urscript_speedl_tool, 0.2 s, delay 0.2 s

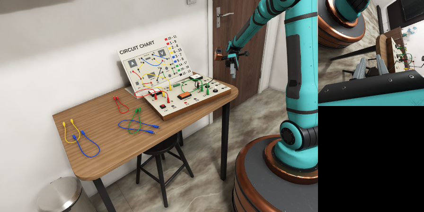R 374 527 1103, -27 46 -85, -34 -87 -37, 30. Base. Camera 1298, -8 52 85, 99 15 0

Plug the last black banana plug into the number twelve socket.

speedl(in_tool([-0.003, 0.002, 0.003, 0.00, -0.02, 0.01]), a=5)
rq_move(185)
set_base([0.000, 0.000, 0.00])
